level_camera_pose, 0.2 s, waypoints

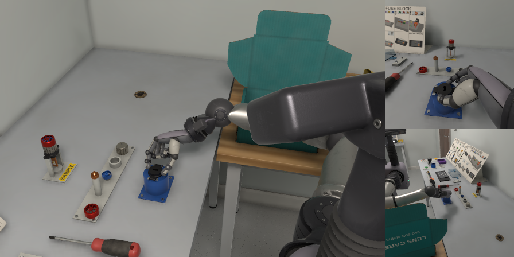R -82 595 638, -35 69 -63, -87 0 49, 19, tips 12 18 104, 13 61 105, 5 38 53, -9 36 47. Base. Camera 658, 0 60 80, 100 -1 0
R480649410465569437413500549019t500500500i500500500m500500500r500500500 B500500500

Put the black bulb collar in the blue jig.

R479649410465569437413500549024t500496500i500504500m500500501r500499501 B500499500
